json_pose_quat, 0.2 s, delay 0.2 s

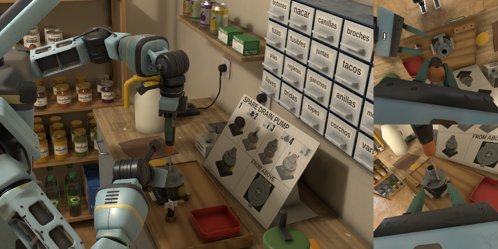R 426 -75 157, 55 65 -53, 76 -65 0, 55. L 470 -34 272, -1 0 -100, 49 87 0, 33. Base. Camera 79 -1225 877, 32 85 -42, 94 -33 3
{"right": {"position": [0.426, -0.075, 0.157], "rotation": [0.203, -0.792, -0.368, -0.443], "gripper": 0.055}, "left": {"position": [0.470, -0.034, 0.272], "rotation": [0.004, -0.255, -0.967, 0.000], "gripper": 0.033}, "base": [0.000, 0.000, 0.000]}

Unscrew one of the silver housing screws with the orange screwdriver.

{"right": {"position": [0.426, -0.076, 0.156]}, "left": {"position": [0.474, -0.033, 0.271], "rotation": [0.006, -0.656, -0.755, 0.001], "gripper": 0.000}}
